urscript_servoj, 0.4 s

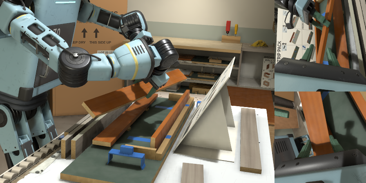R joints 70 17 -56 73 -84 98 -17, 449 -31 149, -46 49 -74, 76 -21 -61, 60. L joints 74 49 -70 132 -129 62 -35, 427 86 222, 48 -53 -70, -70 25 -67, 45. Torso joints 500. Base. Camera 799 -1407 494, -25 94 -25, 96 27 5
servoj([1.2206, 0.2917, -0.9732, 1.2699, -1.4672, 1.7089, -0.3051]) # right
rq_move(117) # right
servoj([1.2934, 0.8600, -1.2195, 2.3000, -2.2471, 1.0740, -0.6136]) # left
rq_move(152) # left
set_torso([0.500])
set_base([0.000, 0.000, 0.0000])

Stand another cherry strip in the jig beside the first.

servoj([1.2429, 0.2362, -0.9475, 1.0984, -1.3812, 1.7619, -0.2904]) # right
rq_move(140) # right
servoj([1.2377, 0.6886, -1.2697, 2.2390, -2.4215, 1.1141, -0.5417]) # left
